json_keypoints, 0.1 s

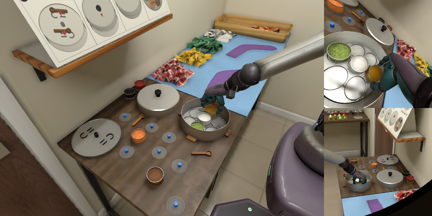R 424 -194 880, 0 1 -100, 100 0 0, 36, tips 15 11 124, 15 80 125, 6 45 63, -10 43 56, -22 41 51. Base. Camera 226 444 1465, 44 -60 -67, -82 -57 -3
{"arm": {"points": [424.8, -194.8, 999.7, 396.1, -193.7, 879.8, 452.5, -193.9, 879.6], "thumb": [14.9, 11.2, 124.3], "index": [14.8, 80.4, 125.3], "middle": [6.1, 44.9, 62.7], "ring": [-9.9, 43.2, 55.8], "little": [-21.6, 41.4, 50.7]}, "base": [0.0, 0.0, 0.000]}

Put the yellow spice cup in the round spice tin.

{"arm": {"points": [425.2, -194.5, 1009.7, 393.6, -193.3, 889.8, 455.8, -193.6, 889.5], "thumb": [14.9, 7.7, 124.3], "index": [14.6, 84.9, 125.3], "middle": [6.1, 43.9, 67.7], "ring": [-9.9, 41.2, 58.3], "little": [-21.6, 39.9, 53.7]}}
